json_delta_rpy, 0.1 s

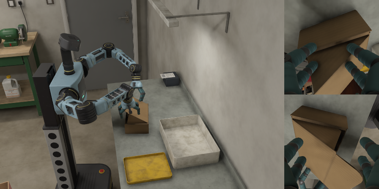R 421 -131 178, 3 33 -94, -97 -20 -10, 92, tips 18 -54 131, 19 54 131, -19 56 131, -19 -55 131. L 460 116 114, 0 -50 -86, 94 -30 18, 48, tips 19 32 131, 19 -32 131, -19 -33 132, -19 33 131. Base. Camera 522 -1576 1222, -1 85 -53, 100 0 -2

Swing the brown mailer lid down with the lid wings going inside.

{"right": {"position": {"x": -14.6, "y": 6.8, "z": 7.2}, "rotation": {"roll": -1.4, "pitch": 0.1, "yaw": -0.9}, "grip": 0.83}, "left": {"middle": {"middle_x": 0.0, "middle_y": 0.4, "middle_z": -0.9}}}
